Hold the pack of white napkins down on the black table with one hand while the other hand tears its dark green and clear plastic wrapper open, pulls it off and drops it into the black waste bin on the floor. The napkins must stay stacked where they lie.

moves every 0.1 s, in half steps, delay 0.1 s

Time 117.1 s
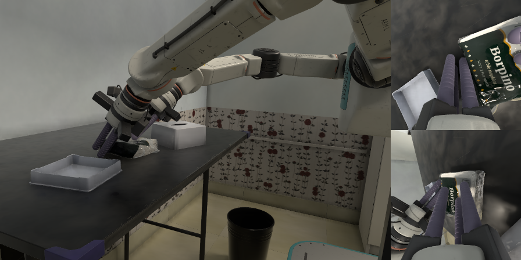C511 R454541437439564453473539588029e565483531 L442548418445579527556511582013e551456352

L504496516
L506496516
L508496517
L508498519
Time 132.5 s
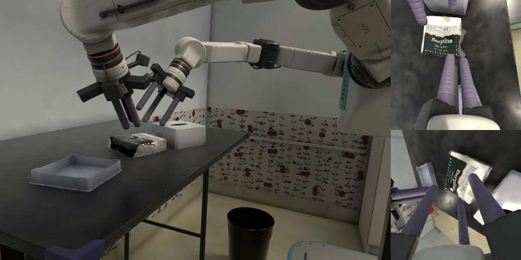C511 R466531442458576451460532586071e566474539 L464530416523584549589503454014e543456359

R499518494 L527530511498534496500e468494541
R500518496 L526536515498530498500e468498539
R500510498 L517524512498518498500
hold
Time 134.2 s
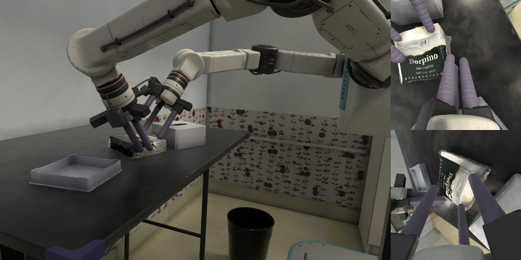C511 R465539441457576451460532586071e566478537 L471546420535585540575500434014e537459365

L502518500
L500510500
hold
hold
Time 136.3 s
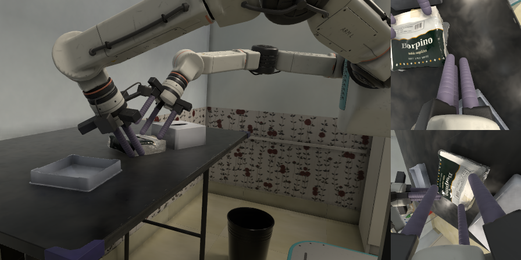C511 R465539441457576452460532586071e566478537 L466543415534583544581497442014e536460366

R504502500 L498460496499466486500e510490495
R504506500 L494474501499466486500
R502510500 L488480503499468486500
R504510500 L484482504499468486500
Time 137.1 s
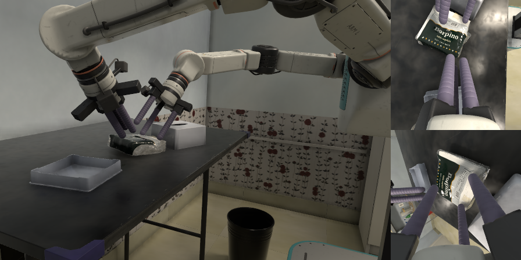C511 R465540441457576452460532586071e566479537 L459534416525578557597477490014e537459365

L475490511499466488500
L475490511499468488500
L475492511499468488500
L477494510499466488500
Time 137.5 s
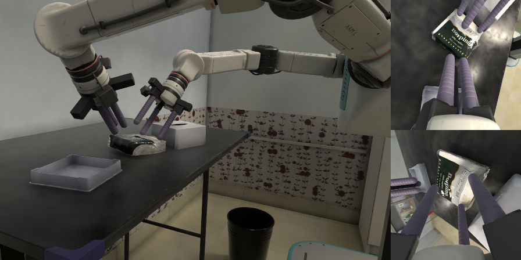C511 R465540441457576452460532586071e566479537 L452532418517577562593467515014e536459366

L479492508501466488500e498498504
L483494506501466488500
L486496505499466488500
L490498505499466488500
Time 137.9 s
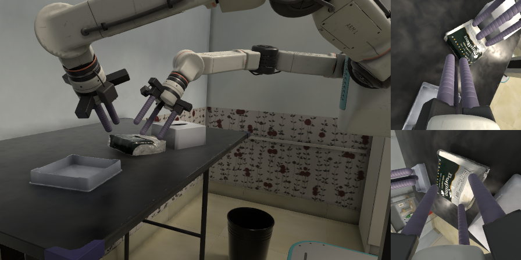C511 R465540441457576451460532586071e566479537 L448532419508576565583458538014e538458365

L493496507499466488500
L497498506499466486500
L497498506499466486500
L499500508499466488500
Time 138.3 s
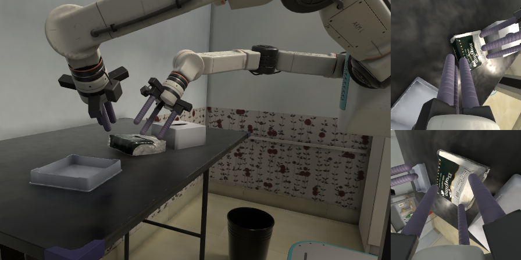C511 R465540441457576451460532586071e566479537 L446531421499576565565451558014e541457362

L501502512499466488500
L501500514499468486500e509502489
L501502514499468486500e507502491
L502502516499466488500e510490495
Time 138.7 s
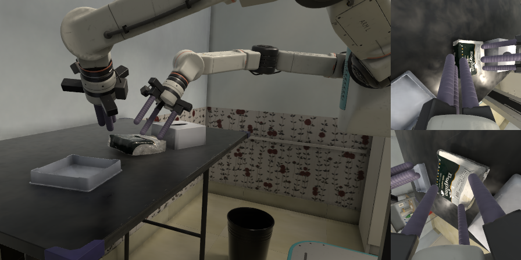C511 R465540441457576451460532586071e566479537 L446532423491577563543446572014e544456358

L504502518499466488500
L506502517499466486500
L508506517499466486500e506490499
L510508519499466488500e506494497
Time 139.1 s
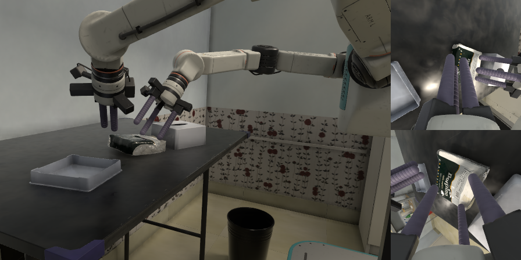C511 R465540441457576451460532586071e566479537 L447533427483579559518444581014e546452358

L514512521499466488500e502488504
L521518526499466486500
L525526528499470486500
L518518518499482492500
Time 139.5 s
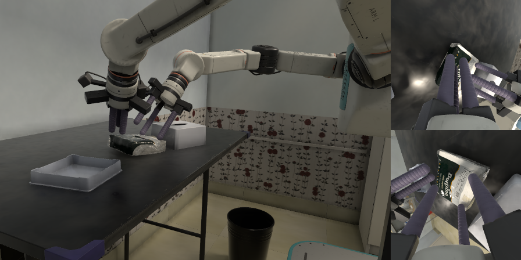C511 R465540441457576451460532586071e566479537 L451538432477581553492444582014e547448359

hold
hold
L502498500
L502500502
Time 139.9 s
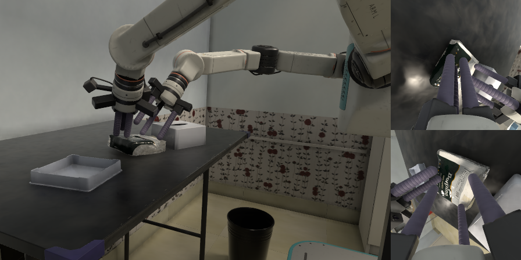C511 R465540441457576452460532586071e566479537 L451539433476582552489444582014e548447359

L502506502
L502512500
L502512500
L500508500
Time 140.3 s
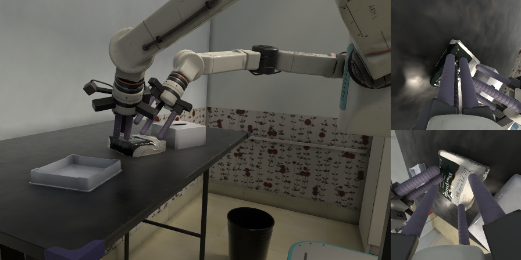C511 R465539441457576451460532586070e566479537 L451541433476582552489444582014e547448359

L500506498
L497506494
R504510500 L495504492
L493504491
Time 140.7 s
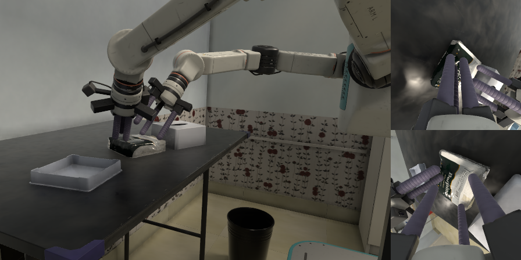C511 R465539441457576451460532586070e566479537 L450541432476582553489444582014e547449359

L493504489
L493504489
L493504491
L493502491
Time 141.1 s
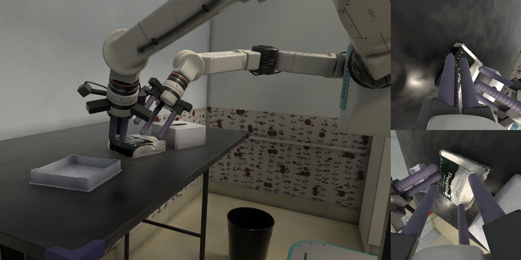C511 R465540441457576451460532586070e566479537 L449541430476582553489444582014e546450359

L493504491
L493504491
L497504494
hold
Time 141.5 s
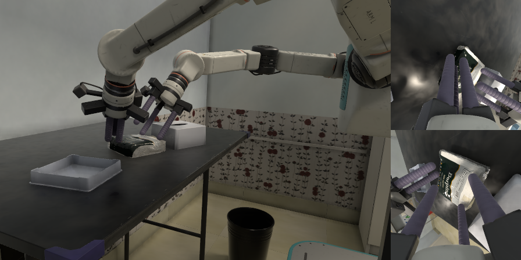C511 R465540441457576451460532586070e566479537 L447542428476582553489444582014e546451359

hold
hold
L502500500
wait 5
R504516500 L498498498
R502524500 L495496494
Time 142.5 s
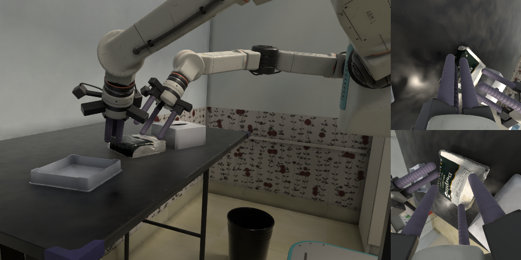C511 R465540441457576451460532586070e566479537 L447542428476582552489444582014e545451359

R500524496 L495498492
R495522490 L493498493
R493522487 L491498493
R493522487 L491498493
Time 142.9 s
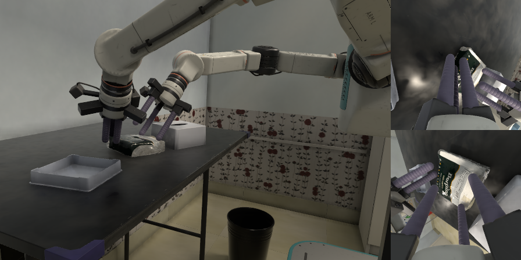C511 R464540440457576452460532586070e566480535 L445542427476582552489444582014e545452359

R492522485 L493500493
R492524485 L495502492
R497528488 L498508496
R501534494 L500512500
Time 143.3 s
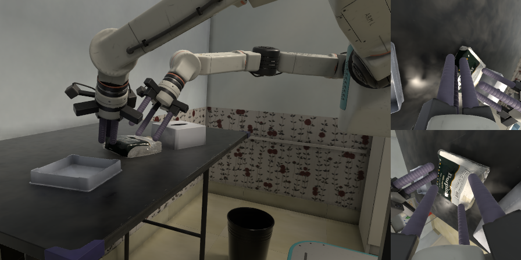C511 R462540439457576452460532586070e565481532 L444543425476582552489444582014e544453359

R501534494 L505508506
R501534494500500498500 L509504511
L512502515
L514502517
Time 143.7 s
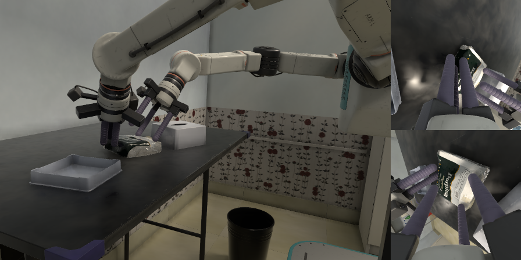C511 R462540439457576452460531586070e565481532 L445544426476582552489444582014e545453359

L511506513
R501534492 L509512511
L507516509502500498500e495500507
L509516509e494502505
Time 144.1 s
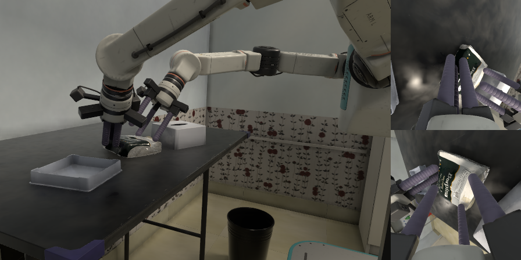C511 R463540439457577453460531586071e565481532 L446545426475582552489445583013e544452359

L509518511
L509520511
L509522511
L511524511
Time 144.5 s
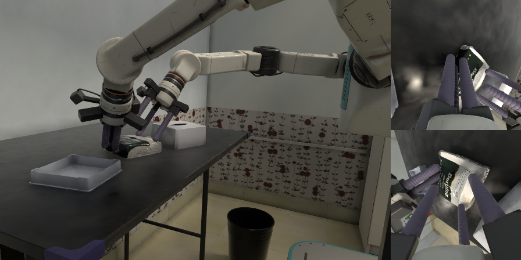C511 R463540439457577453460531586070e565481532 L446546427474582552490444582013e544453360

L511528511
L511530511
L513528511
L513528511
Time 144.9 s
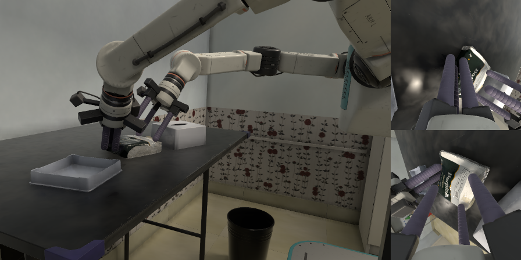C511 R463540439456576453460531586070e565481531 L445547427474581552490444582013e544454359

hold
hold
L513526511
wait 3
L513530511
L513534511
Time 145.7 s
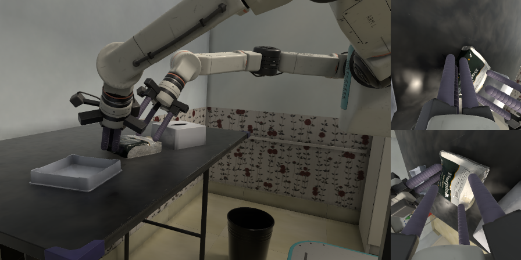C511 R463540439456576453460531586070e565481531 L445547427473581553490443582014e544455359

L513536511
L513540511
L515544511
L515546511
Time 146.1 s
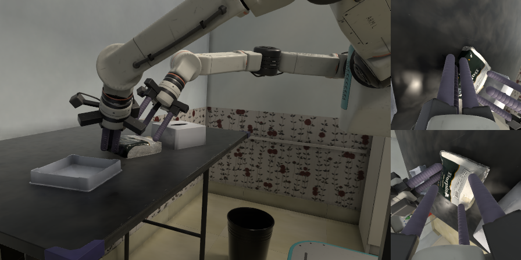C511 R463540439456576453460531586070e565481531 L445548427473580553490442581014e544455359

hold
hold
hold
hold
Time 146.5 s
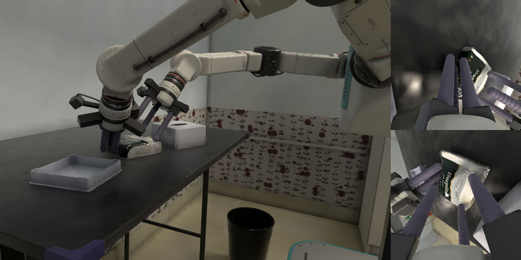C511 R463540439456576453460531586070e565481531 L445548427473580554490442581014e544456358

R499534492
hold
hold
R499530492 L513536509
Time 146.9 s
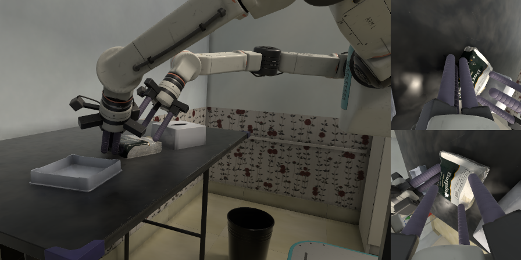C511 R463540439456577453461531586070e565481531 L445549427473581553489443581013e543456359

R499524492 L511538507
R499520492 L509540505
R499516492 L506542503
R499514492 L504542500
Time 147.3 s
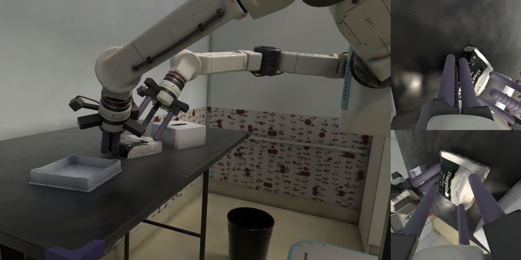C511 R463540439457577453461531587071e565481531 L445549427475581553489443581013e543456359

R497516492 L502542498
R497516492 L499542494
L497542492
L495542490
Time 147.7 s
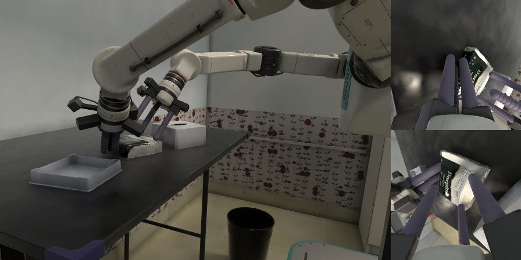C511 R463540439457577453461531586071e565481531 L445549427476581554488442581014e542457359

L493542487
hold
hold
R497516490 L492542485
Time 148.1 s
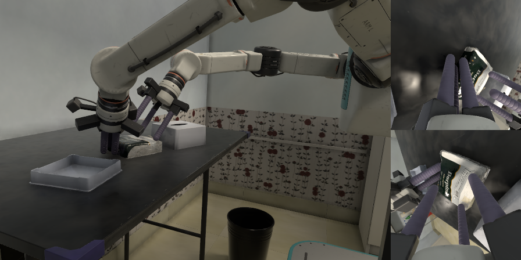C511 R463540439457577452461531586071e565481531 L445549427477580555488441580014e542458359

hold
R497516492 L493542487
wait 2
L492520485
L492498485
L495470490
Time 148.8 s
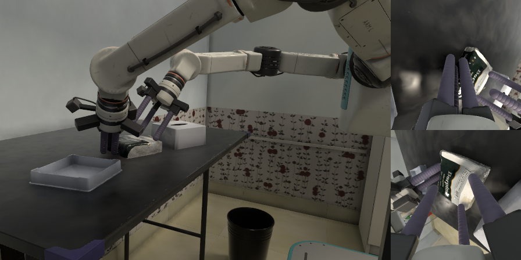C511 R462540439457577452461532586071e565481531 L444549426477581554488442581014e543457359

L500442498e513464505
R503514494 L505442506
R499516490 L509462507
R497516488 L509484511
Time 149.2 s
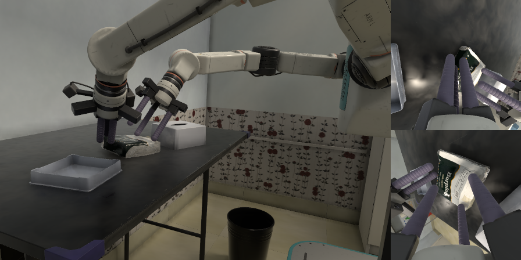C511 R462540438457577452460531586071e565481530 L444540425476582553489444582014e546451359

R497516486 L509496511
R495516486
R497516486
R499516490
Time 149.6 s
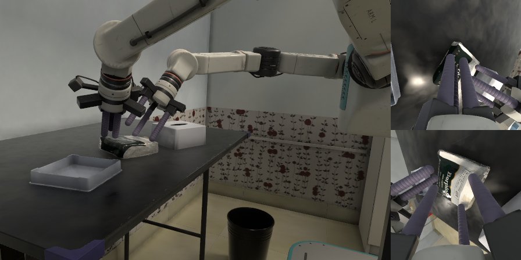C511 R460540436457577452460532586071e565482526 L446538427476582552489444582014e546450359

hold
hold
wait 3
L500502500
hold
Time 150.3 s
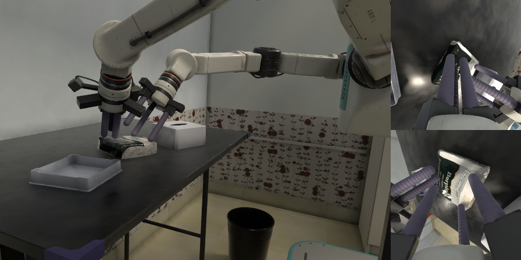C511 R460540436457577452460531586071e565482526 L445539427476582552489444582014e546450359

hold
L502500500
hold
L500502498
R502520496 L498508496
R502524496 L498514496
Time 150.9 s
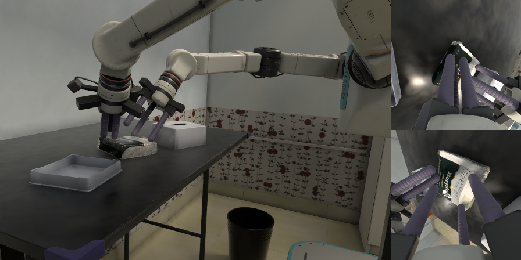C511 R460540436457576452460532586070e565482526 L445540426476582552489444582014e546451359

R504528498 L500516498
R504532498 L500514500
R502534496 L500514500
R504536498 L500514498
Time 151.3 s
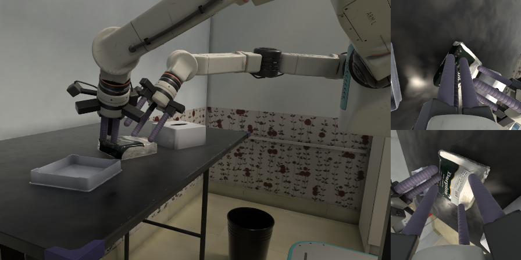C511 R460540436456576452460531586070e565483526 L445541426476581553489444582014e545452359

R506536499 L498512498
R508536503 L498512498
R511536505 L498512496
R511536507
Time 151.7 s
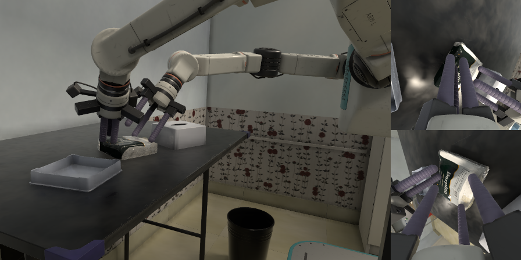C511 R461540436455575451460532586069e565483528 L445542426476581553489443582014e545453359

R513536509 L498510496
R513536511 L495510494
R513536511
R513534511 L498510496
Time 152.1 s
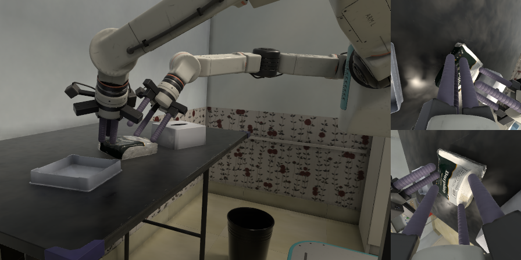C511 R462541438455575451459532586069e565482531 L444542425476581553489443582014e544453359

R513534511
R513532511
R513530511
R511528509
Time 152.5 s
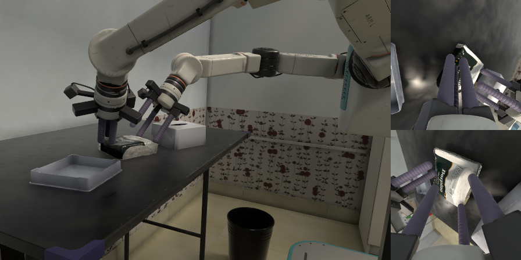C511 R463542439456575451460532586069e565482534 L444542425476581553489443582014e544453359

hold
L504506502
hold
hold
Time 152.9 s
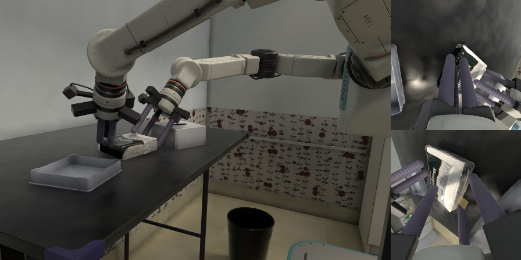C511 R464545440457576452460532586071e565483535 L444542425476581553489444582014e545453359

hold
hold
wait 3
L504490498491498493500
L504476496485496487540
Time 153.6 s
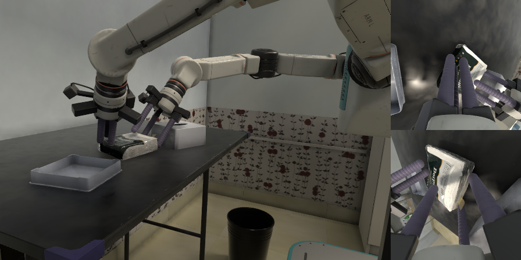C511 R464545440457577452460532586071e565482535 L444542424477583551487446583014e544451361

L504474496481496488540
L501480492480496486540
R502492504 L499490488480498486540
R498490504 L497500486482498486535
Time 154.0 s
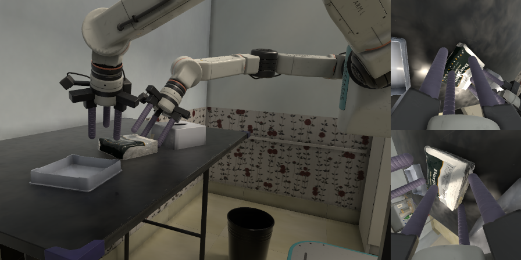C511 R464544440457577452460532586071e565482535 L443538423485591538480460589063e541443371

R497488506 L496502484482496486500e470488559
R498488504 L494500484481496488500
L492500485481496488500
R502496502 L494502482482496486500
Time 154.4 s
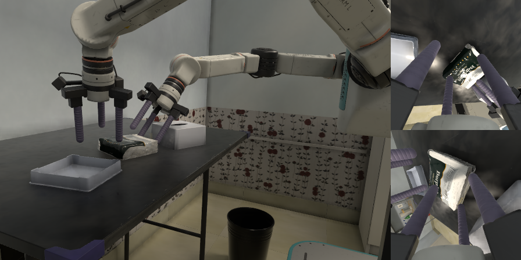C511 R463543441457577452460532586071e565482535 L441539419494597525474475593085e535440383

L496504482482498486500
L497502486481498488500
L499502490483496488500
L501508494485496489500
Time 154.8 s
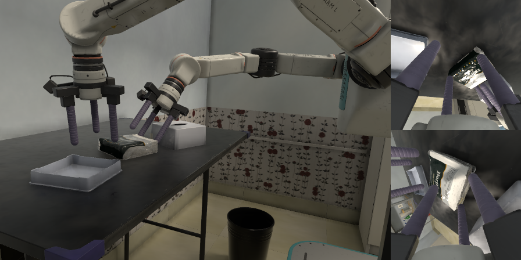C511 R463543441457577452460532586071e565482535 L440540416503599513470488595085e531442391

L504532498489498493500
L504552500
L502546500
L502526500
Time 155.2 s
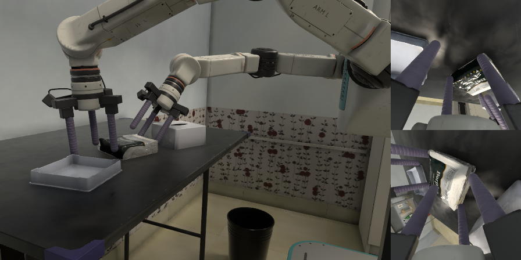C511 R463543441457577452460532586071e565482535 L440549415508599507469496595085e526448397

hold
hold
hold
hold
hold
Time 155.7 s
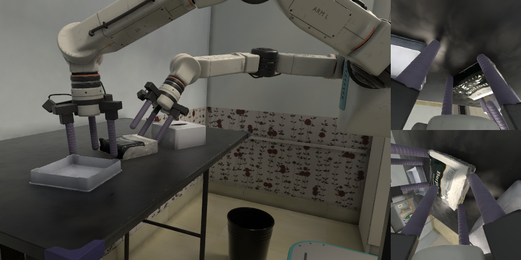C511 R463543441457577452460532586071e565482535 L440550415507600507469496595085e526448397

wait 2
L507496505
R502498500 L511492507
R498498496 L513492511
R497496494 L511494509
R497496492 L511496511
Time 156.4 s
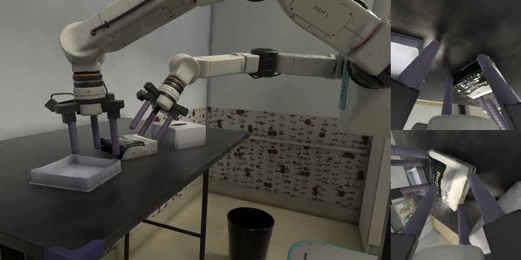C511 R462543440457577452460532586071e565482533 L441549417507600507469496595085e527446396

R495496490 L513496513
R495498486 L516496514
R493498487 L516498518
R495498486
